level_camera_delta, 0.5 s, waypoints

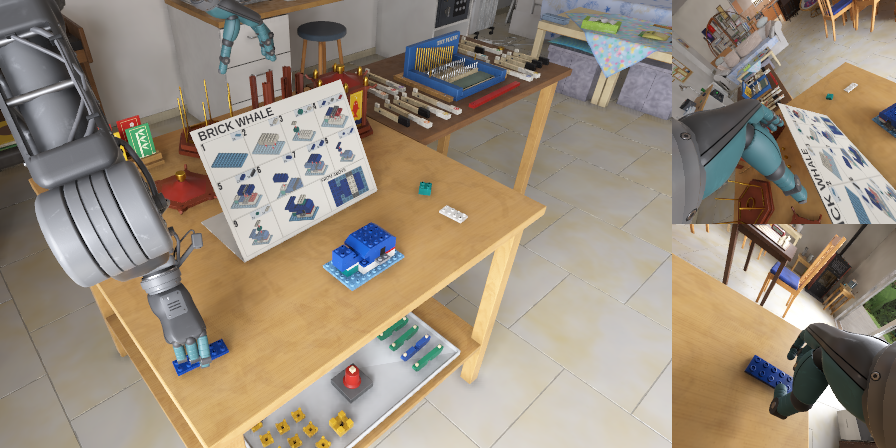R -245 724 540, 0 100 0, 54 0 -84, 28, tips 16 17 107, 16 76 107, 6 44 74, -10 41 66. L -182 368 1001, 0 100 0, -76 0 -65, 96, tips 15 12 123, 21 -106 124, 4 -106 125, -13 -107 122. Base. Camera 747, 0 62 78, 100 0 0

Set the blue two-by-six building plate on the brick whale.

R499527501500499500501t500500500i500500500m500500499r500500499 L500500500 B500500500
